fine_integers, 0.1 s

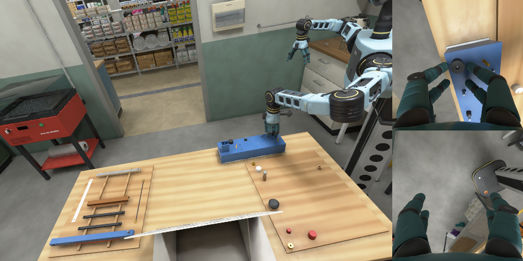R 362 -340 239, 0 0 -100, -87 50 0, 112, tips 19 -66 131, 19 66 131, -19 66 131, -19 -66 131. L 434 305 80, 0 0 -100, -32 95 0, 29, tips 19 23 131, 19 -23 131, -19 -23 131, -19 23 131. Base. Camera 361 1186 770, 41 -69 -60, -90 -41 -14
36171,-34028,23923,15704,-27175,-47,11170,1857,-6587,13115,1857,6574,13119,-1857,6570,13121,-1857,-6571,13121,43416,30535,8035,-5111,30951,65,2914,1906,2258,13123,1857,-2276,13123,-1857,-2274,13143,-1857,2268,13097,0,0,0

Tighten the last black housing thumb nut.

36179,-34040,23912,15704,-27174,-43,11170,1857,-6583,13117,1857,6567,13123,-1857,6567,13123,-1857,-6567,13123,43414,30549,8086,-5652,30867,71,2916,1907,2224,13113,1857,-2285,13117,-1857,-2266,13148,-1857,2212,13130,8,-13,-4
